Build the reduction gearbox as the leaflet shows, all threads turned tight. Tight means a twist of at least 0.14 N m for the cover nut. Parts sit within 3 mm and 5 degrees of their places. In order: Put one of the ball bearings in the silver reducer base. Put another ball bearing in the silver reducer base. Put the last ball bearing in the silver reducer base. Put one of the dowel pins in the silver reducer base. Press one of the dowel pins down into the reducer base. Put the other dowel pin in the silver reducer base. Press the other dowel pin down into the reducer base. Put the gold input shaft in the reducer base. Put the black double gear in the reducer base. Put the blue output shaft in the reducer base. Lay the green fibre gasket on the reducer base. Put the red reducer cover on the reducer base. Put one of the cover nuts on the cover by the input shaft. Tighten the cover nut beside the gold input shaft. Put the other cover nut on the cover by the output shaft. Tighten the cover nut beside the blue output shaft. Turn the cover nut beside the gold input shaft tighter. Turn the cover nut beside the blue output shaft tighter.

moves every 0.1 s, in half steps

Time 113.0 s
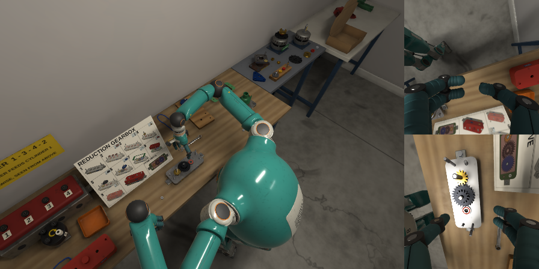C554 R479768424507599489440513579080t500451646i512548647m488548647e524714484 L451748315500600500407500463022t500520629i512481630m488481630e485713252

R498484624504566502500
R500494618504572500500
R500494610504576500500
R498496604504576500500
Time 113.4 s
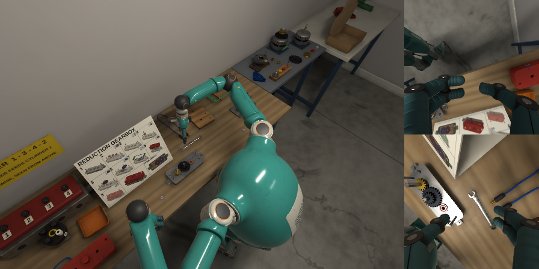C554 R479766449500599489489511599080t500451646i512548647m488548647e540712495 L451748315500600500407500463022t500520629i512481630m488481630e485713252

R498496600504576498500e554486521
R498498596504576498500
R498496592506574498500
R498498592504576498500
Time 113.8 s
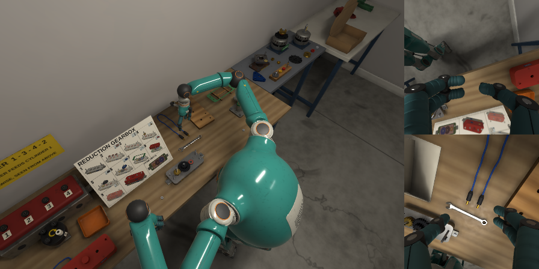C554 R479766470497600494544507590080t500451646i512548647m488548647e551710499 L451748315500600500407500463022t500520629i512481630m488481630e485713252

R498500590504576498500
R498500594502576496500
R498500594502576496500
R498500598502576496500
